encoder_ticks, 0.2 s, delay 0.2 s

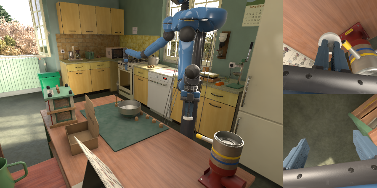R joints 51 50 50 0 -100 -51, 469 -698 1055, 0 0 -100, 0 100 0, 94. L joints 74 16 109 0 -114 -8, 212 659 1066, 6 19 -98, -91 41 2, 12. Torso joints 803. Base. Camera 576 1397 1453, -14 -93 -34, -99 14 2
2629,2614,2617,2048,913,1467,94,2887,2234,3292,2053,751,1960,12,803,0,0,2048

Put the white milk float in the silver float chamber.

2629,2613,2618,2048,912,1467,94,2970,2406,3058,2049,755,1998,7,803,0,0,2048
